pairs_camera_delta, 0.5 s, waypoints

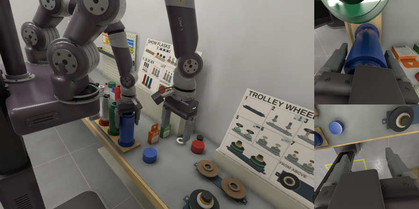R 59 85 562, -12 88 46, 66 42 -62, 84. L -143 89 817, -12 88 45, 89 -10 44, 84. Base. Camera 598, 10 -88 -46

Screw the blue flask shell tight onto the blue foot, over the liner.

R: position x=+0 y=+0 z=+0 | L: position x=+1 y=+1 z=+0 rotation rx=+4.8 ry=-36.3 rz=-19.0 | base forward=+0 left=+0 turn_left=+0.0
